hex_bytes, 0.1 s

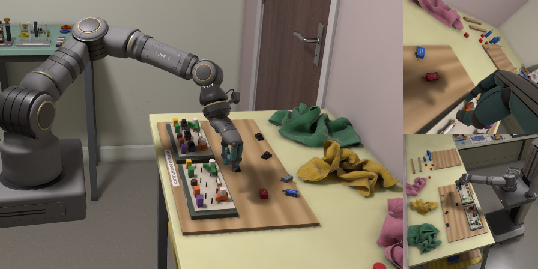R 90 585 1087, 0 100 0, 46 0 -89, 10, tips 13 23 104, 13 55 105, 5 36 62. Base. Camera 676, 2 43 90, 100 -4 0

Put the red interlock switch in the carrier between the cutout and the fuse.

8BE84D86A8017FA8EBE03800800800800800800800800800800800800
